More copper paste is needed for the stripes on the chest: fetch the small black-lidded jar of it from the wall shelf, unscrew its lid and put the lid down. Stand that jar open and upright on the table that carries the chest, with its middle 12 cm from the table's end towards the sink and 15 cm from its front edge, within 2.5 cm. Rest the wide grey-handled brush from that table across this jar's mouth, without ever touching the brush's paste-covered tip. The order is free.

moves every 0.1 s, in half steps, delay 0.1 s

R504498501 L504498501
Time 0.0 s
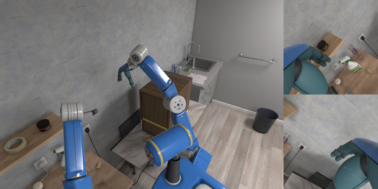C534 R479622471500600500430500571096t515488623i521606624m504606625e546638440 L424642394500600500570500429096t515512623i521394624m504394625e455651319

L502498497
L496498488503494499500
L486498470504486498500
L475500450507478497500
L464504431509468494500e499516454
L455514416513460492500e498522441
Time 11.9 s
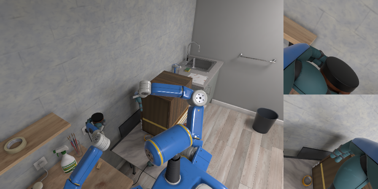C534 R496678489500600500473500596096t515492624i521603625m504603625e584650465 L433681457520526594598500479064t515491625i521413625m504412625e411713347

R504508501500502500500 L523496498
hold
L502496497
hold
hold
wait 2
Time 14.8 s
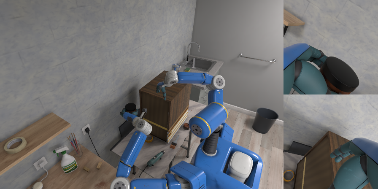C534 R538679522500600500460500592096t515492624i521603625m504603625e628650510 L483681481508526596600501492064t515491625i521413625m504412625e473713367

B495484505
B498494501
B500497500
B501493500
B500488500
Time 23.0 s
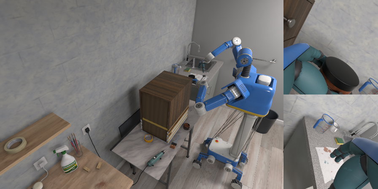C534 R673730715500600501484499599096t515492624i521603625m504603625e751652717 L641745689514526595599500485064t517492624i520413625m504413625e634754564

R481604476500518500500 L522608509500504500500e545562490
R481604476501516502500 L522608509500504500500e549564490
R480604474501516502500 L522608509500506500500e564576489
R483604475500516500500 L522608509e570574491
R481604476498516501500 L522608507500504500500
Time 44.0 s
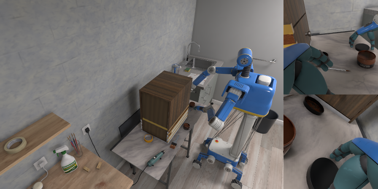C534 R640845723500600500409500459094t515493624i521600625m505604625e711734721 L663822643522579557590506457073t515497624i521409625m504410625e658763527

Rm499497500
Rm499497500
R503492501 L495498491498500501500t501499500i500501500
R503482501m500498500 L484498479495502503500
R502468499m501500500 L470498459490502503500t501497500i500502500m500501500
R502456499 L456498442487502505500t500491500i500506500m500504499
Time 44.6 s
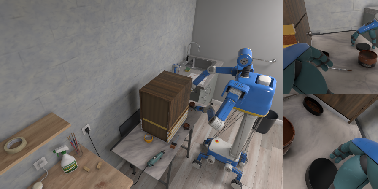C534 R640844723500600500409500459092t515493624i521600625m504599625e711732721 L662822642522580556590506456072t515497624i521410625m504410625e658761526

R502440499m500501500 L446498427486502507500t500496500i500504500m500502500e481420467
R502422499 L439498417484502508500t500486500i500510500m500506500
R504406498 L435498414482502509500t500499500i500502500m500501500
R504398500 L435498414481502507500t500502500i500499500m500502500
R512396505500498500500 L436498416481504507500t500504500i500498500m500502500
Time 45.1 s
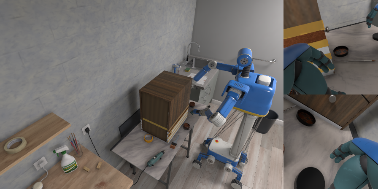C534 R640828723500600500409500459092t515493624i521600625m504600625e712716725 L647822623518588544589505454054t515486625i521419625m504415625e654741517

R525398509499494498500 L436498416482504509500t500502500m500502500
R542406516499492498500 L435500414482502509500t500498500i500502500m499500500e499428489
R559416523500488500500 L437500413481502507500t500490499i500507500m500502500
R577434532500486500500 L435498414481502507500t500496500i500503500
R587450538499484498500e565456529 L436498416482502509500t501485498i500510499m500507499
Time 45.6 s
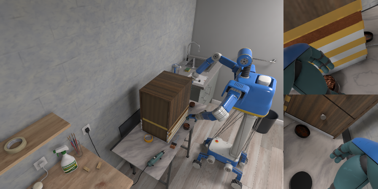C534 R647804726500600501411500454092t515493624i521600625m504600625e719693728 L630823600513595529587504451055t515487625i521419625m504416625e654722513

R586464536499484498500e568472532 L436498416482502509500t500499500i500501500m500501500
R581472535499484498500e568482530 L436498416481504507500t500495500i500504500m500502500
R567480529499486498500e555490523 L435500414481504507500t499505501i500498501m500502501
R549484520500490500500 L435500414482502509500i500499500
R530490509500494500500 L435506414482502509500t500501500i500501500m500500501
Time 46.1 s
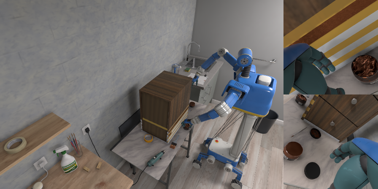C534 R668794735500600500419500442092t515493624i521600625m504600625e739684736 L611823575506599512585501448043t515481624i521424626m504421625e656711513

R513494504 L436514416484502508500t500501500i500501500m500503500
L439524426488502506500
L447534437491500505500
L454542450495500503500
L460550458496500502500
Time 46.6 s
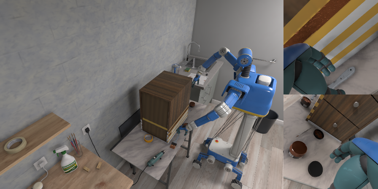C534 R671794736500600500420500441092t515493624i521600625m504600625e740684736 L596828557501600502585500447043t515482625i521425626m504424626e655714513

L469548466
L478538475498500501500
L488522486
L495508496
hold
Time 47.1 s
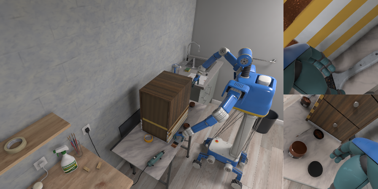C534 R671794735500600500420500441092t515493624i521600625m504600625e740684736 L587840549501600500584499446043t515482625i521425626m504425625e654727514

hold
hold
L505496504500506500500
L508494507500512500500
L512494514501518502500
